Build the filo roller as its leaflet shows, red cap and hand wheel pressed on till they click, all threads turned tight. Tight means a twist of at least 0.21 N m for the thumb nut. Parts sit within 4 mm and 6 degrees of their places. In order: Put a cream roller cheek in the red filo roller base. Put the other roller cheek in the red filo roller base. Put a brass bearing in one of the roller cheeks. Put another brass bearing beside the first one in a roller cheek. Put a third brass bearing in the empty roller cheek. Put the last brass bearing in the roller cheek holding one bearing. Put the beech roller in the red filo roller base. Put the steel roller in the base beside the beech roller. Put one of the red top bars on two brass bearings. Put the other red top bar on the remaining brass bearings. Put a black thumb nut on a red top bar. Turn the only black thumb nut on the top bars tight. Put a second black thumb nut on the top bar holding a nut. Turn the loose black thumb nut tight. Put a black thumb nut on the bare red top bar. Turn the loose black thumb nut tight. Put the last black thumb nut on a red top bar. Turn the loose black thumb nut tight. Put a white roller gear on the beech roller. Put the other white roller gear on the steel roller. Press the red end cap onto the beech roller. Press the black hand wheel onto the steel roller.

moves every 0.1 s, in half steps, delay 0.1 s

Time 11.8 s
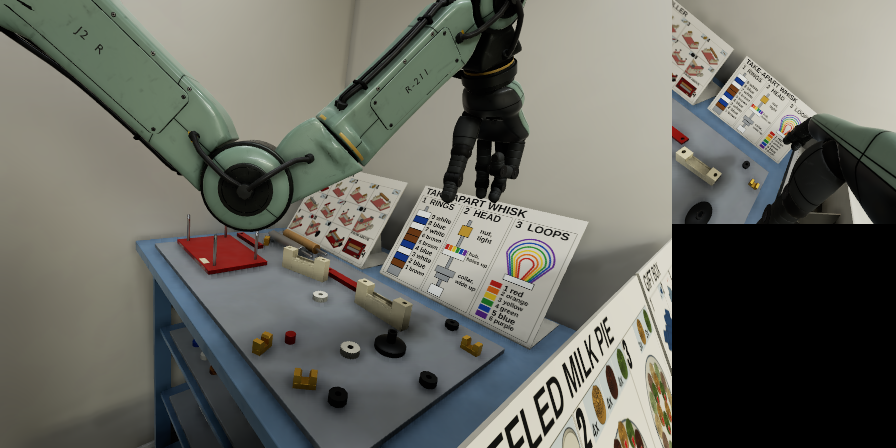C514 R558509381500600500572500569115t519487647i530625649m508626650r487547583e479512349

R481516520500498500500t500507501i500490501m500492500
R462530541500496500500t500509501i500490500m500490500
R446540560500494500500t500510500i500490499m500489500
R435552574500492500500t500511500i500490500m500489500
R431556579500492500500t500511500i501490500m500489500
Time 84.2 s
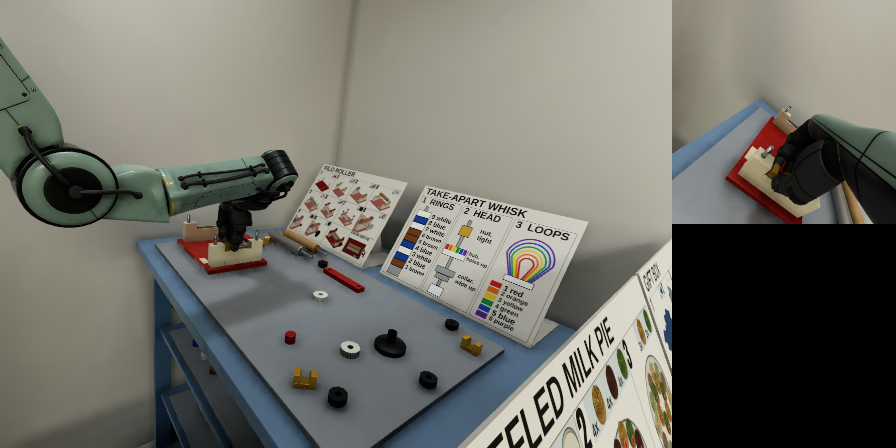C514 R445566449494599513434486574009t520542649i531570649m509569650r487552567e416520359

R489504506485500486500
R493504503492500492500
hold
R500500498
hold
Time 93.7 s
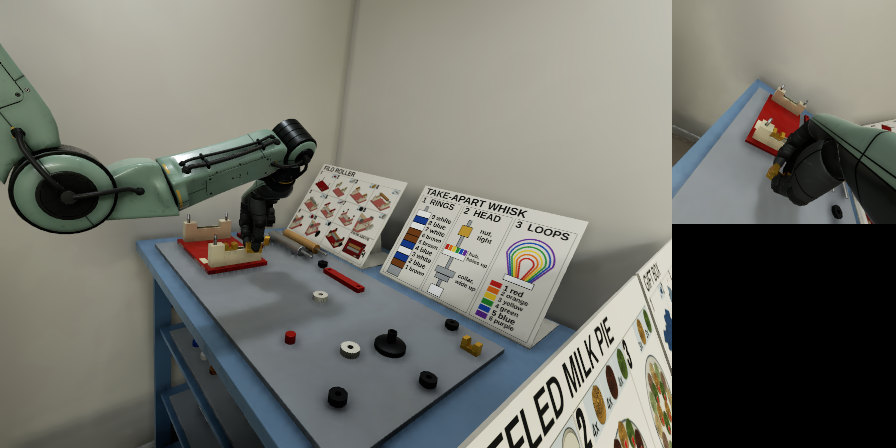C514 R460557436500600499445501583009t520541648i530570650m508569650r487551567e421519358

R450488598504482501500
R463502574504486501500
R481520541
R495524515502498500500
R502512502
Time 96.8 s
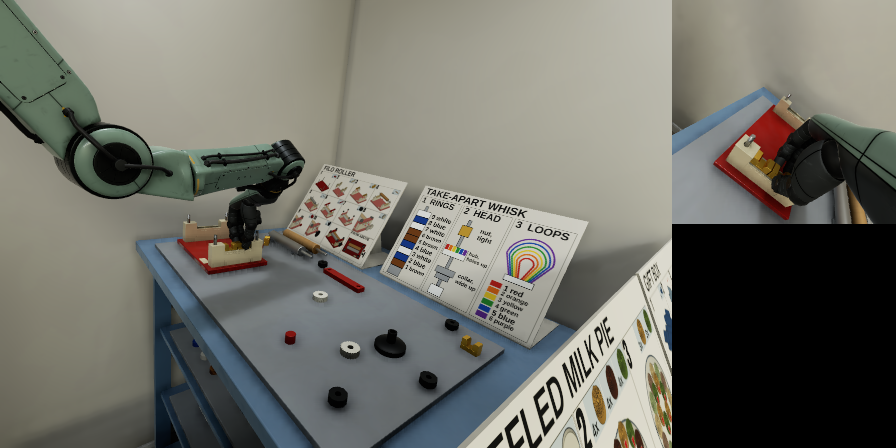C514 R450567455499600502431498572009t520541648i530570650m508569650r487552567e422513369

hold
Ri500501500m500501500
Rt500499500i500501500m500501500
Rt500498500i500503500m500503500
Rt500493499i500507500m500509499r500499503
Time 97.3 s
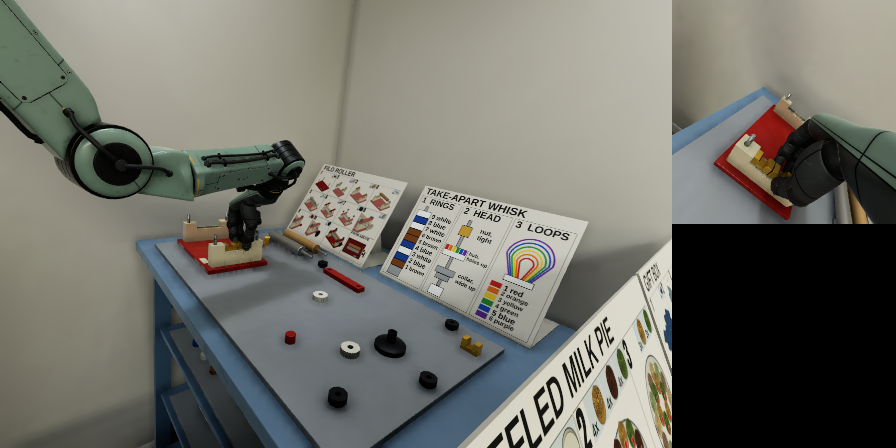C514 R450567455498600502431498572014t520539649i531572650m508571650r487552567e422513369

Rt500492499i500507500r500499506
Rt500495500m500506500r500499506
R500500500r500499507
Rr500499506
Rt500501500r500498505
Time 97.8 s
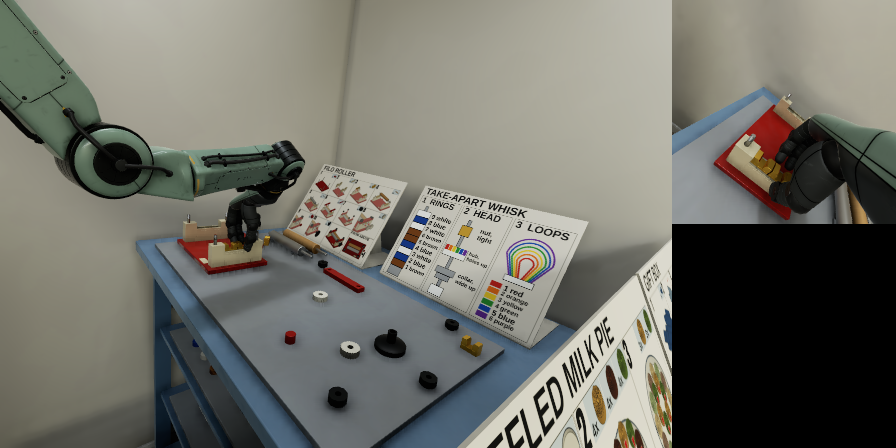C514 R450567455498600502431497572029t519532648i531579650m508580650r487550575e422513369

Rr500499503
R500498500
R500486500
R500470500
R500450500
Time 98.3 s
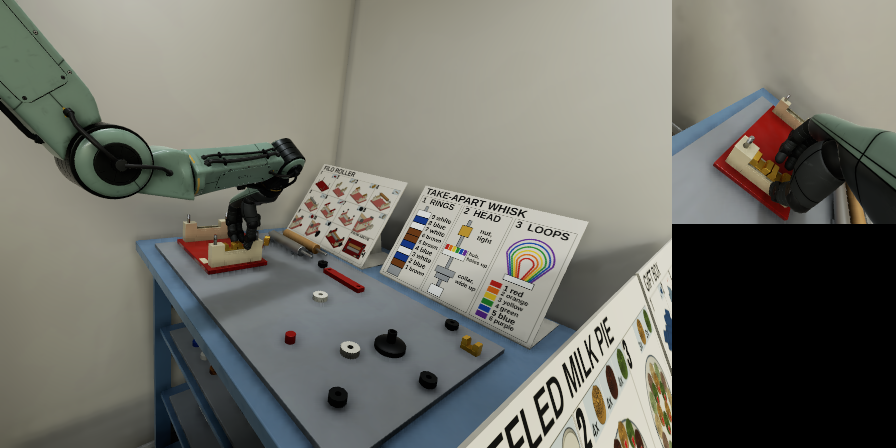C514 R450565455498600502431497572028t519532648i531579650m508580650r487549579e422513369

R500436500
R500430500
R500432500
R500448500498500502500
R500468500
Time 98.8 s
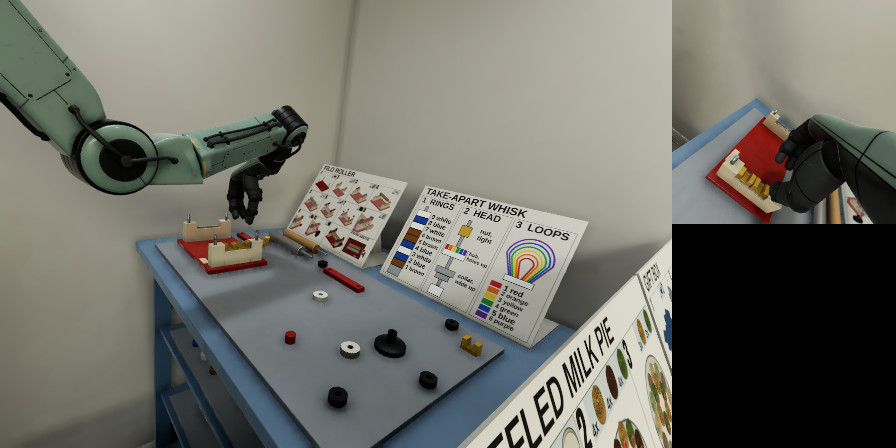C514 R450548455499600502431497572028t519532648i531579650m508580650r487549579e423512370

R500484500
hold
hold
hold
B504500500
B515500500
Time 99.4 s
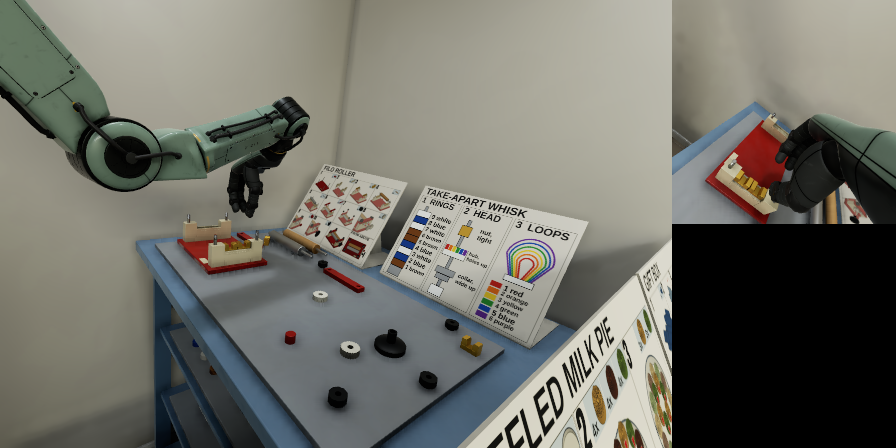C514 R450545455498600501431498572028t519532648i531579650m508580650r487549579e424510371

B528500500
B539500500
B545500500
B544500500
B535500500
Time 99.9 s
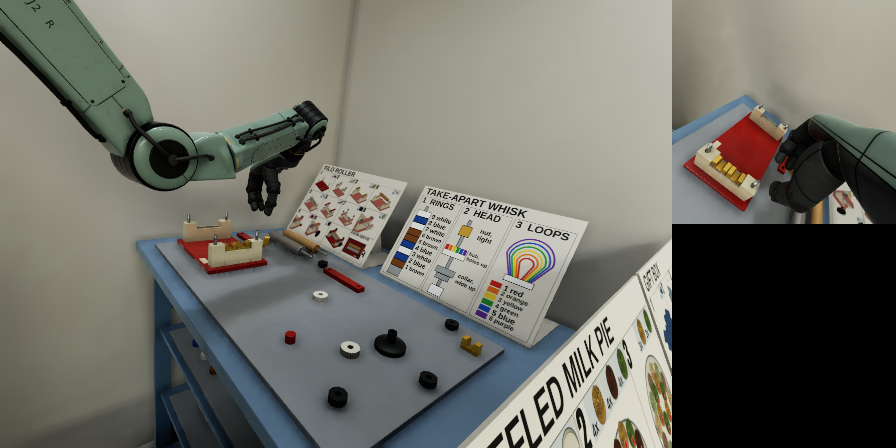C514 R462545466498600501431498572028t519532648i531579650m508580650r487549579e436510382

B522500500
hold
hold
hold
hold
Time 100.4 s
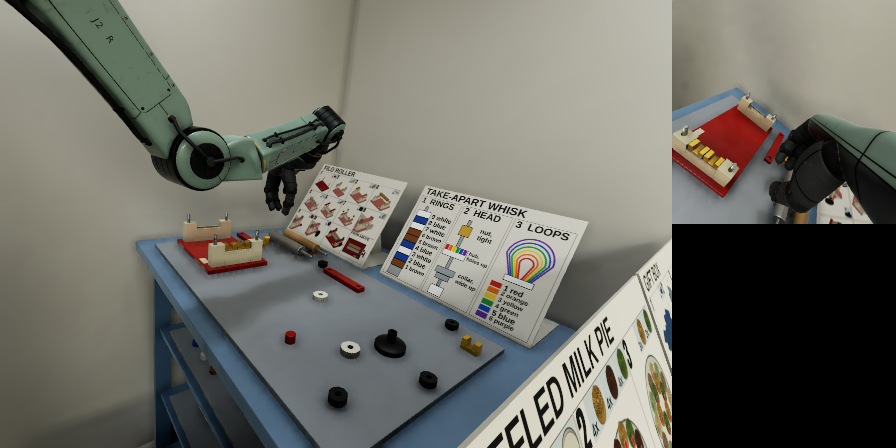C514 R469545473498600501431498572028t519532648i531579650m508580650r487549579e443510389

hold
hold
hold
hold
R513502487500506500500t500499500i500501500m500501500
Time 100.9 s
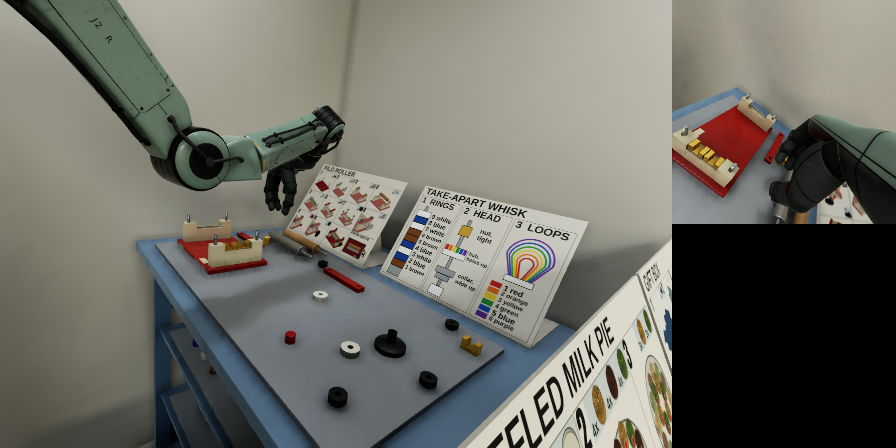C514 R469545473498600501431498572028t519532648i531579650m508580650r487549579e443510389

R534508475500514500500
R557514457500524500500i500501500
R574516441500532500500
R585516431500538500500
R592518426498540500500
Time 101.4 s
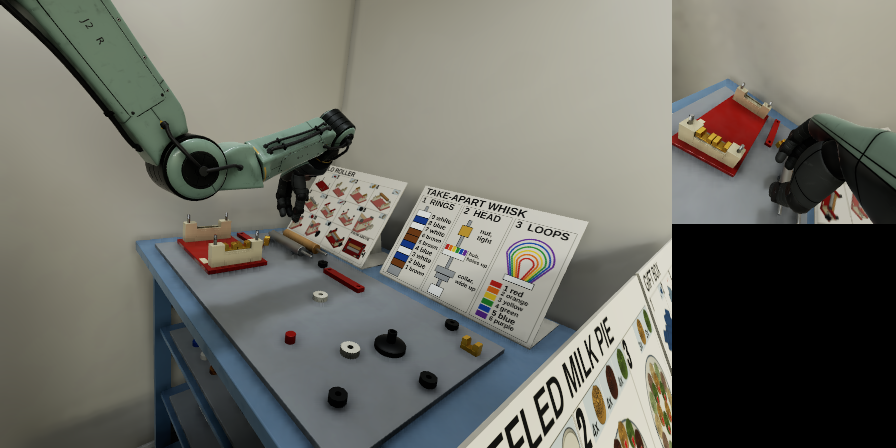C514 R480548464498600502444498583030t519531648i531580650m508581650r487549579e445514382

R594520424498542500500
R594522426498542500500
R596520427498542498500
R594520426498542498500
R592520424498542498500
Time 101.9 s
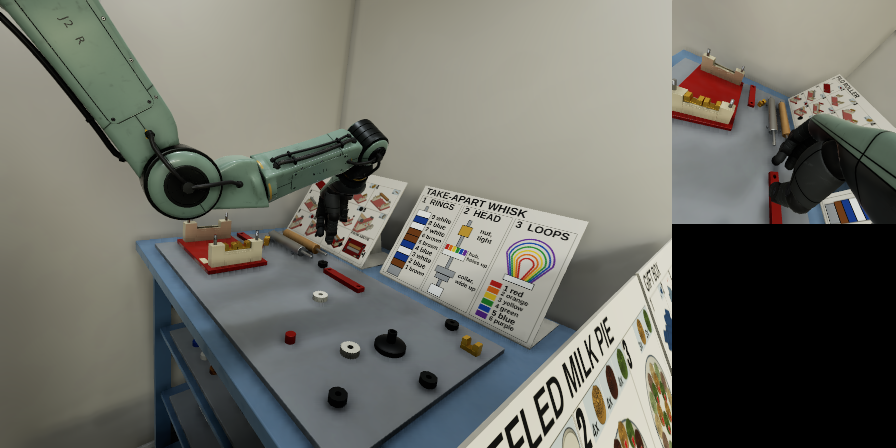C514 R506553444498600502481498598030t519531648i531580650m508581650r487549579e448517369

R594520424498540500500
R594520426498540500500
R596520427498542498500
R596520427498542498500
R594518426498542498500
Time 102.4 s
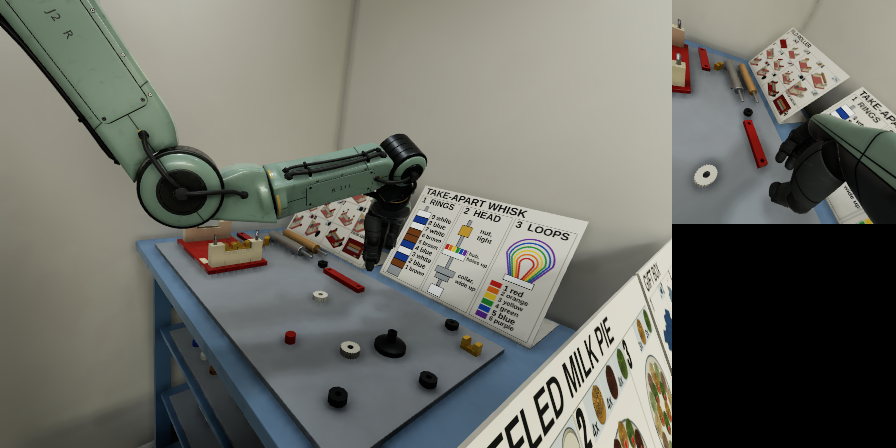C514 R533558423498600501520499598030t519531648i531580650m508581650r487549579e454517360

R594518426498542498500
R596520425498542498500
R596520425498542498500
R594518428498542498500
R588516433498538498500
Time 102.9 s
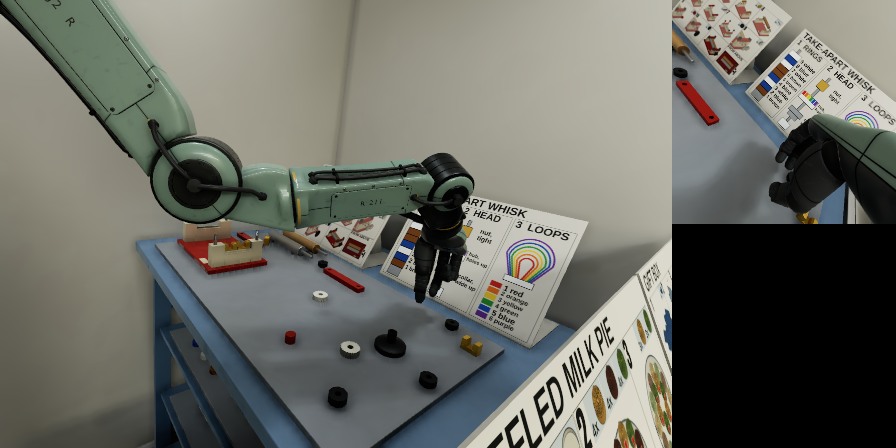C514 R559564402499600501557500582030t519531648i531580650m508581650r487549579e463512354

R579514439497534495500
R559510456497526495500
R537508473498518498500
R519502488
hold
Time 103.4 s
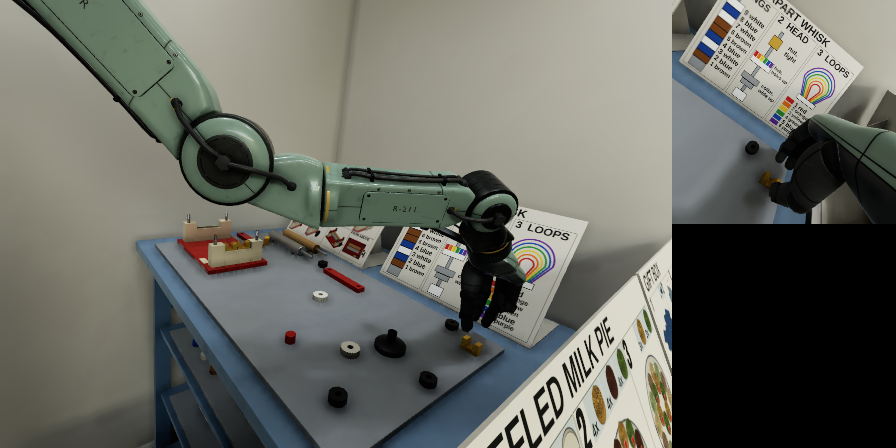C514 R577568388499600501578500563030t519531648i531580650m508581650r487549579e473505351

hold
hold
hold
hold
R500512502
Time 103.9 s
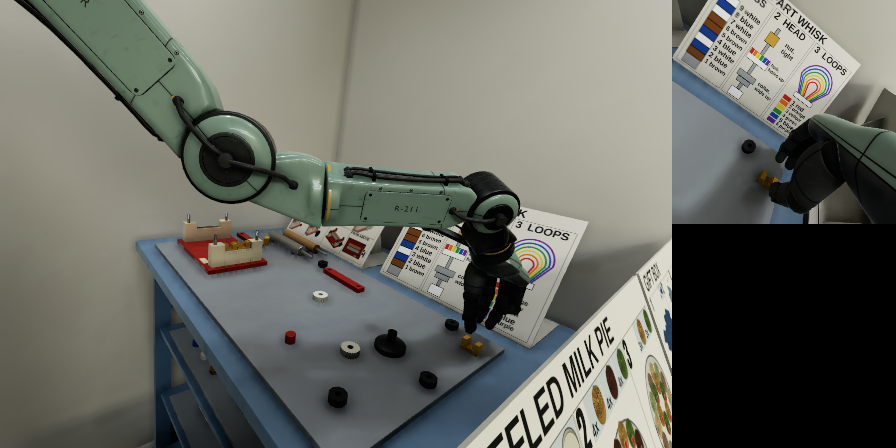C514 R578568387500600500578500562030t519531648i531580650m508581650r487549579e473504351

R499526504
R500536502
R500538500
R500534500
R500526500
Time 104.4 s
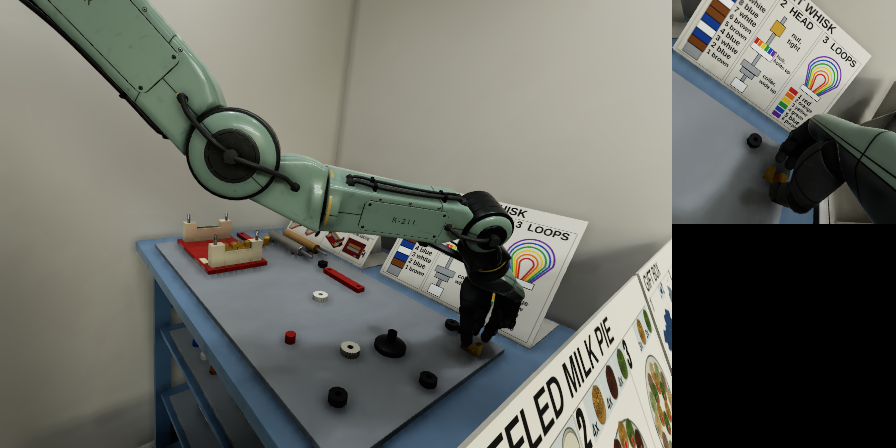C514 R578576388500600500578500563030t519531648i531580650m508581650r487549579e474503351

R500514500
hold
R500500500
hold
Rt500501500i500499500m500498500
Rt500505500i500496500m500495500
Rm500495500
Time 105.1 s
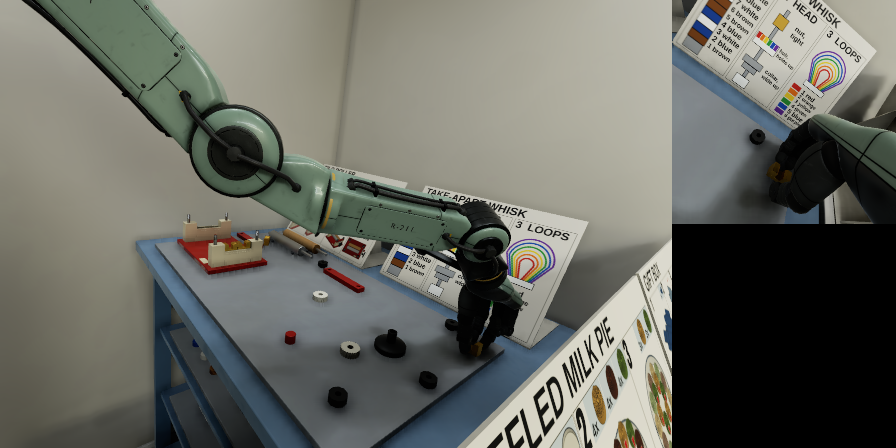C514 R578579388500600500578500563030t519532648i531580650m508580650r487549579e475503351

Rt500504500i500496500m500495500
Rt500503500i500496500m500495500
Rt500503500i500496500m500495500
Rt500503500i500495500m500495500
Rt500504500i500495500m500494500
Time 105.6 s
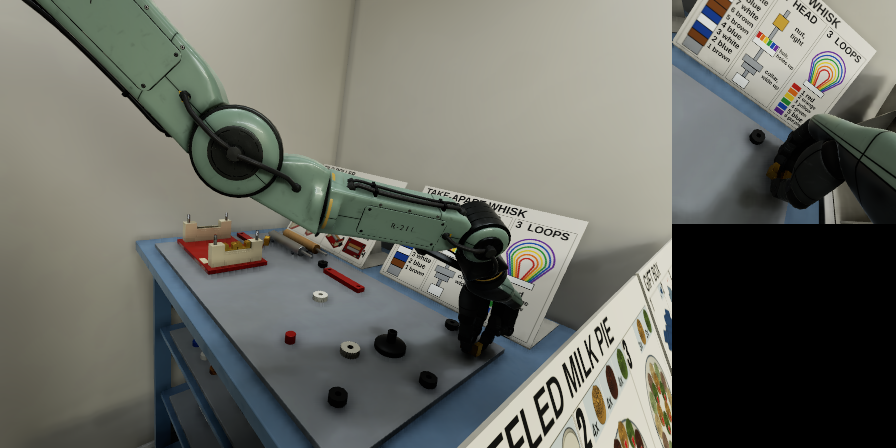C514 R578579388500600500578500563017t520538648i531574650m508572650r487549579e475503351

Rt500504500i500495500m500499500
Rt500501500i500499500m500499499
Rt500508498i499498499m500496498r500500499
Rt501515495i499495497m499492496r500500496
Rt502519494i499492497m499490496
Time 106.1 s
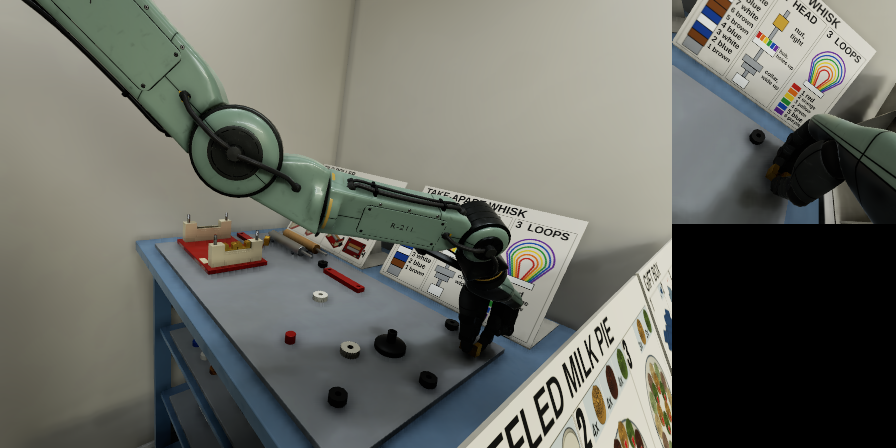C514 R578578388500600500578500562012t520539649i531570650m508570650r487549579e475503351

Ri499492497r500500496
Rt501515495i499493498r500500497
Rt501512496i499494498m500493497r500500497
Rr500500497
R500496500r500501497
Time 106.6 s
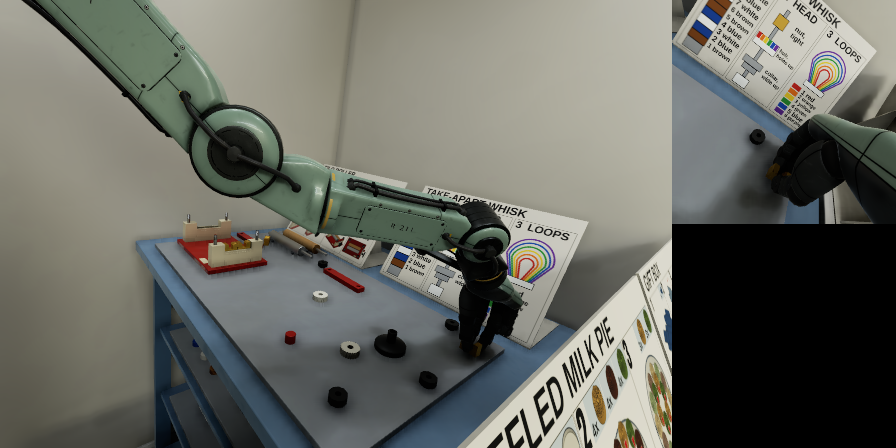C514 R578579388500600500578500563009t520541648i531570649m508569650r487549573e475503351

R500480500r500501497
R495462503
R476450515500494500500r500501497
R457448527500488500500t501514495m499492496
R433458543500480500500t501516495i498493498m499491496r500501498
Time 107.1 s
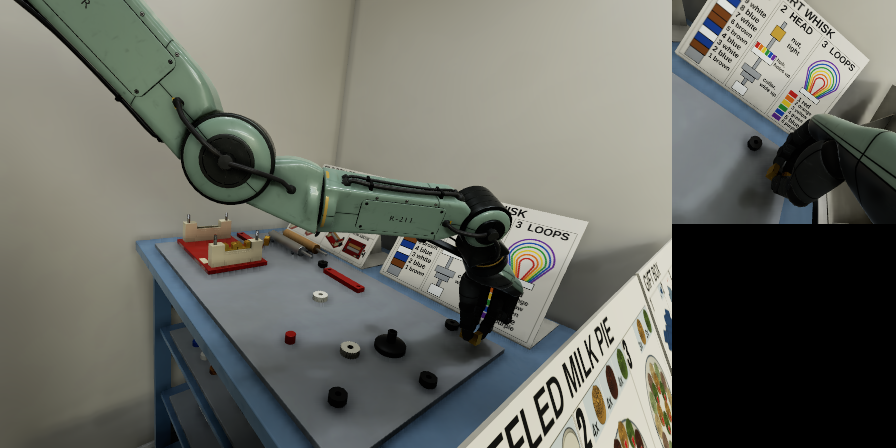C514 R576571389500600500577499564009t520541648i531569649m508569650r487550569e471506351

R411474558500474502500t501518494i498492497m499490495r499501499
R399484568500470502500m499490496
R397484568500470502500
R397484568500470502500
R399484568500470502500
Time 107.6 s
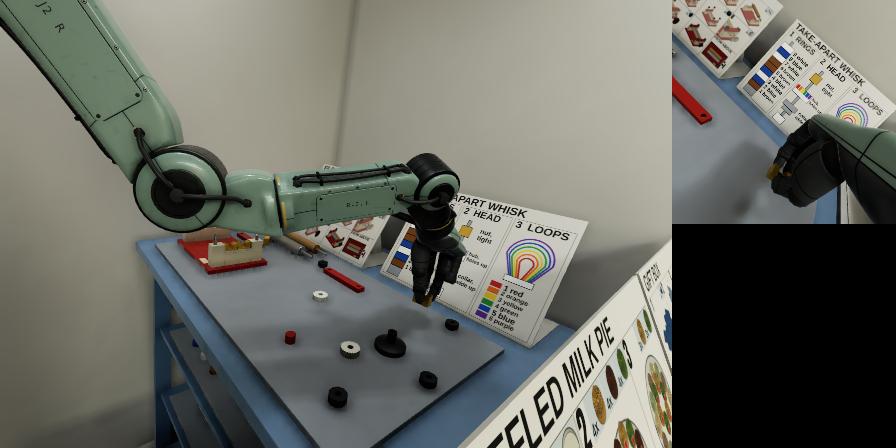C514 R553564404501600500560499580009t520541648i530569649m508569650r486551567e456517354

R399484568502470502500
R397482568501470504500
R397484568499470504500
R399484568500470502500
R399482568502470502500
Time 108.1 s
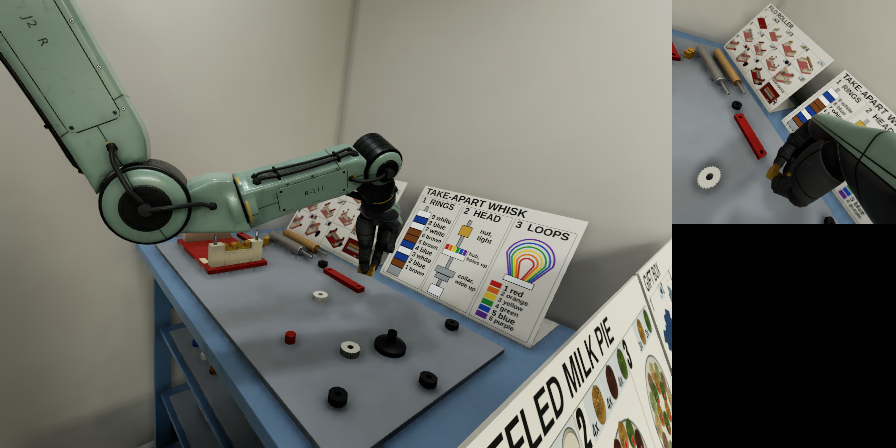C514 R525559423501600500536500593009t520541648i530569649m508568650r486551567e443523358

R397484568502470502500
R397484568500472502500
R397484568500472502500
R399482568502470502500
R399482568502470502500
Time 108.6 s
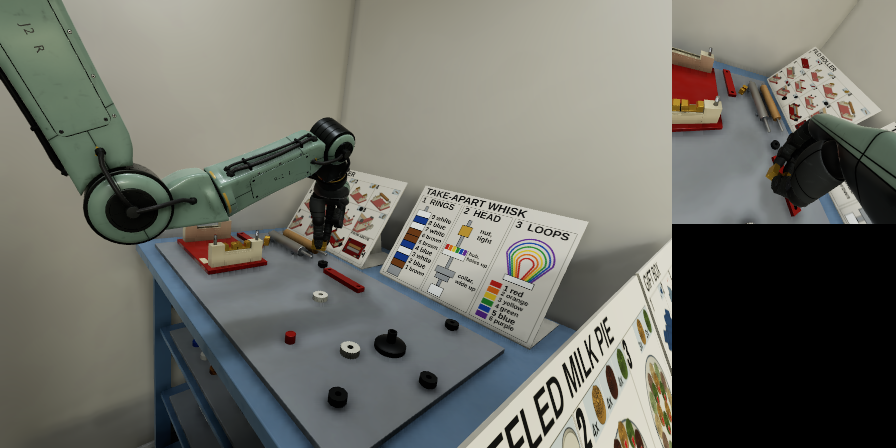C514 R497554441501600500510500600009t520541648i530569649m508568650r486551567e434526362

R397482568500470502500
R397482568500470502500
R399486568502470502500
R399490568502470502500
R397498568502470502500
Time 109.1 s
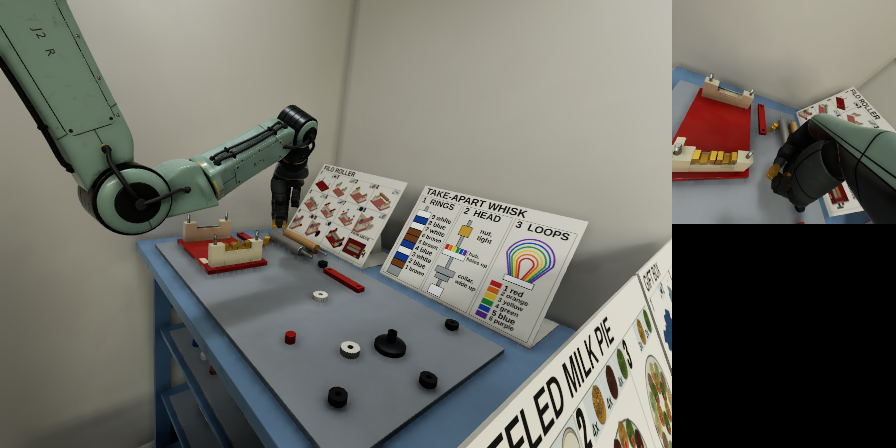C514 R469550459501600500482500598009t520541648i530569649m508568650r486551567e428525370

R397506568500470502500
R399510568500472500500
R399512568502472500500t500518495i499493498
R397514568502470502500
R399512568502470502500
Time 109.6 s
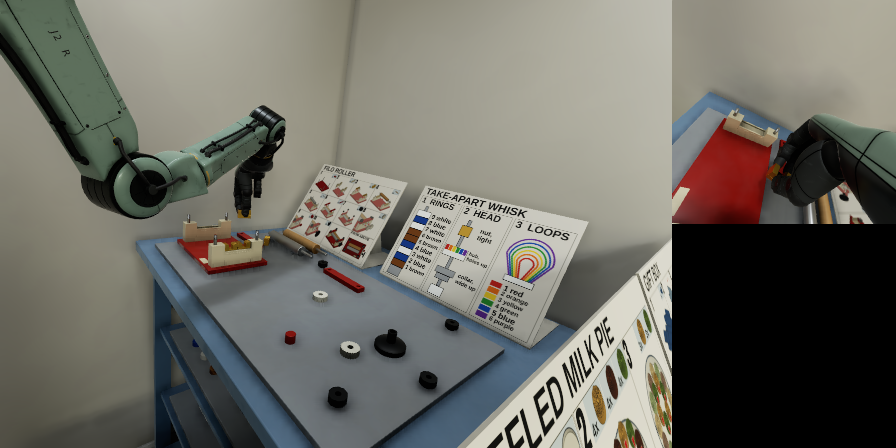C514 R441551478501600499455501589009t520541648i530569649m508568650r486551567e423522380

R406514563502474500500
R414518557502476500500
R441524536502484502500
R474530517502492502500
R493524505
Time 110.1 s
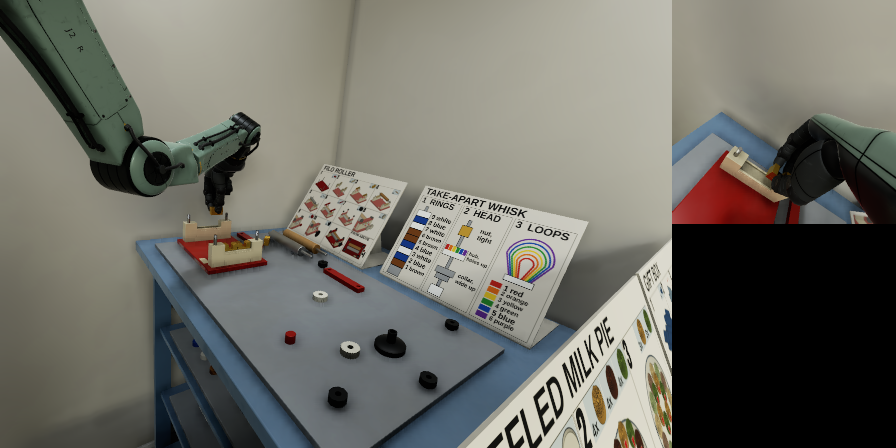C514 R418556493501600499436501577009t520541649i530570650m508569650r486551567e418517392

hold
hold
R500500500
R500502500502500500500
R500506498506498501500
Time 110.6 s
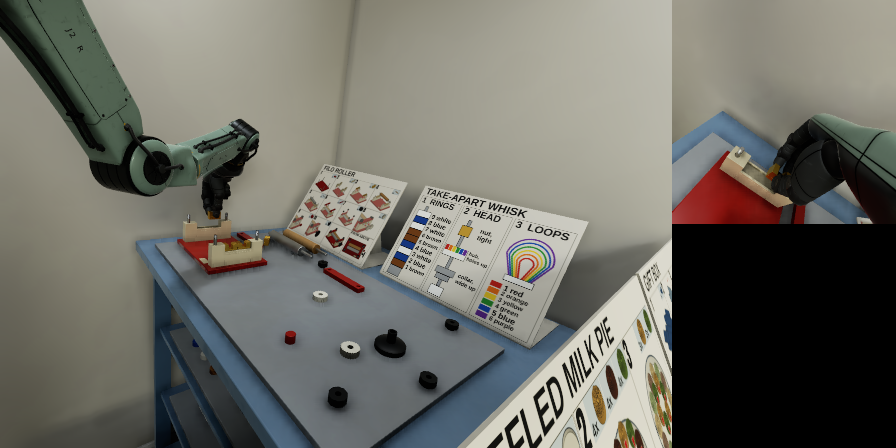C514 R417559493500600500435500576009t520541649i530570650m508569650r486551567e418517392

R502510492511496505500
R502516490516496510500
R504518493519498514500
R504520493517500516500
R503516495513500513500
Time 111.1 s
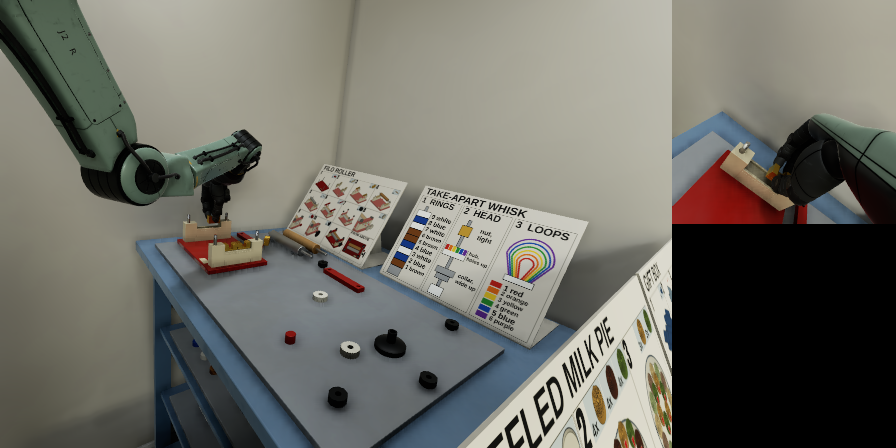C514 R417563493493599511434487574009t520541649i530570650m508569650r486551567e418520386

R503512497508500508500
R500510498
hold
R500502498t499517494m500490495
R503502497
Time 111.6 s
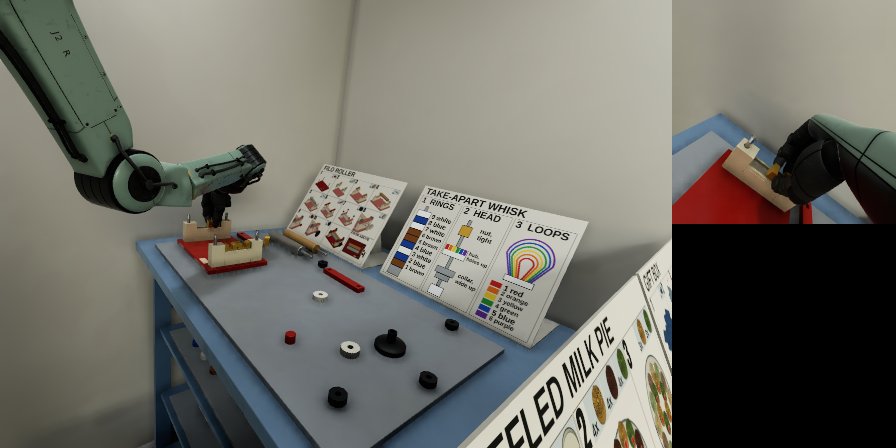C514 R417566492487598518435478573009t520541649i530570650m508569650r486551567e419522383

R503502497497500497500
R500500502490500490500
R494500507481500484500
R494504509479500483500
R497504512483500486500
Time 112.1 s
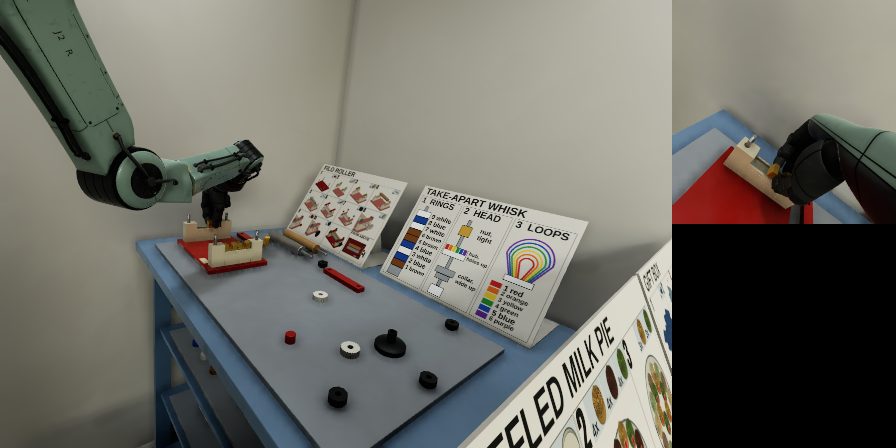C514 R417567492493599510434488574009t519541648i530570650m509569650r486551567e418521386

R498502508490500492500
hold
R500500500500500498500
hold
R500502500t500515495i499494498m499491496
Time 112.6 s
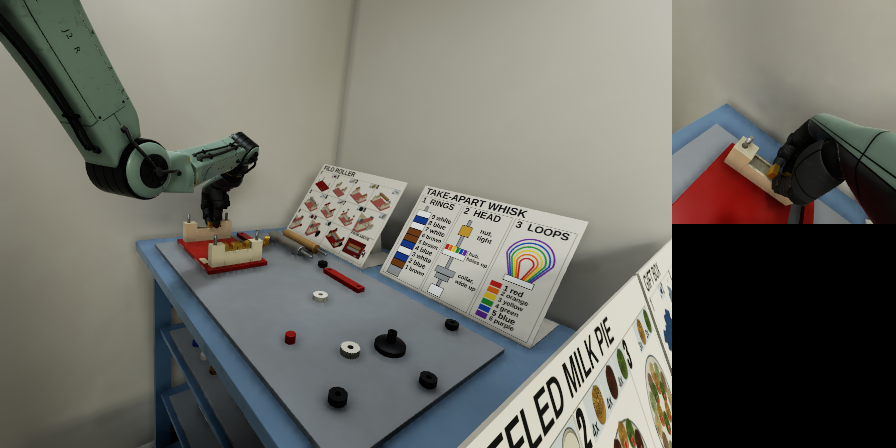C514 R417567493501600502433499575009t519541648i530569650m509569650r486551567e417518391

Rt500506498i500498499m499496498
Rt500499500i500501500m500501500
hold
Ri500501500m500501500
Rt500499500i500501500m500501500
Rt500498500i500503500m500502500
Rt500494500i500506500m500508500r500499502
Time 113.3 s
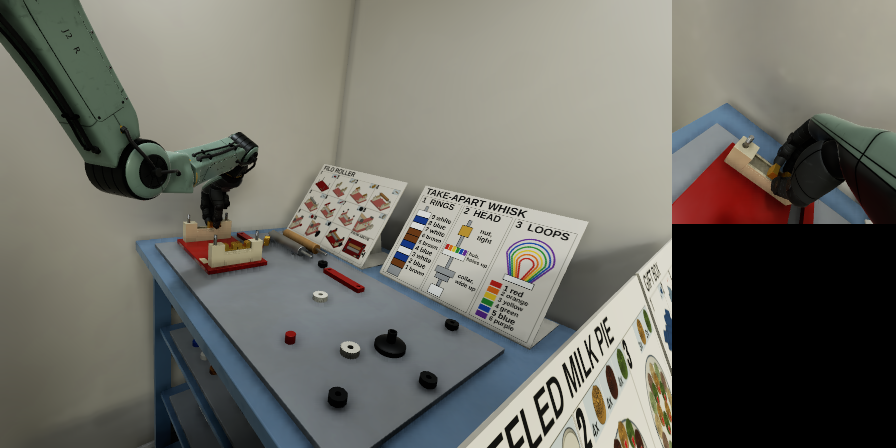C514 R417567493501600502433499575013t519539649i530571650m509571650r486551567e417518390

Rt500492500i500508500m500509500r500499506
Rt500495500
Rt500499500m500502500r501499507
Rr501499506
Rr501499506
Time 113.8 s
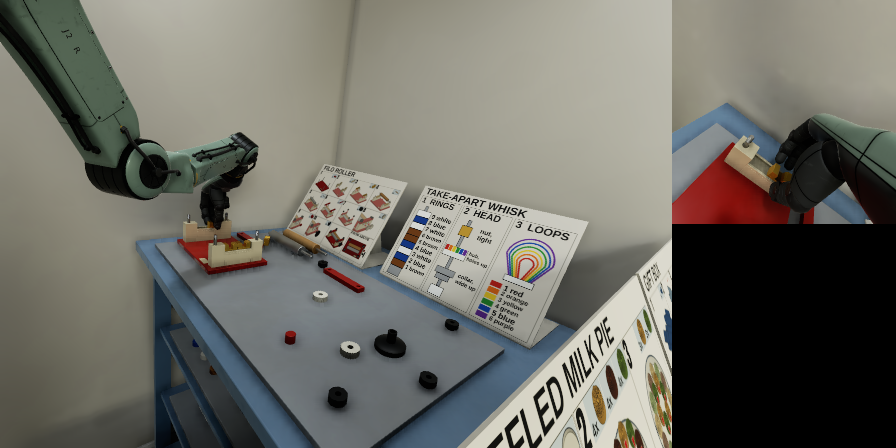C514 R417567493501600502433499575029t519532649i530579650m509580650r486550574e417518390

Rr500499504
R500498500
R500486500
R500472500
R500466500
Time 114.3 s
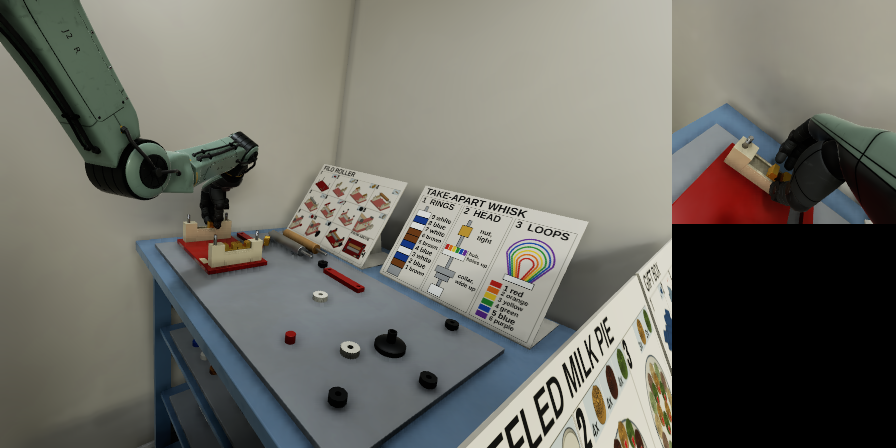C514 R417566493501600502433499575028t519533649i530579650m509580650r487548580e417518391

R500468500
R500480500
hold
hold
R510488502500496500500t500499500i500501500m500501500
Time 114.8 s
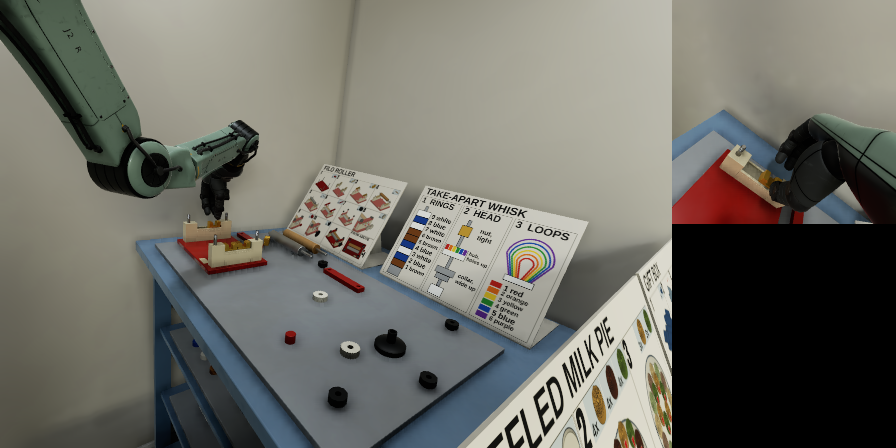C514 R417560493501600502433499575028t519533649i530579650m509580650r487548580e418518391

R523472505500492500500t500495500i500505500m500505500
R538452512500488500500t500492500i500508500m500508500
R552438515498484500500t500492500i500507500m500507500
R561424520498480502500
R567418521498478502500
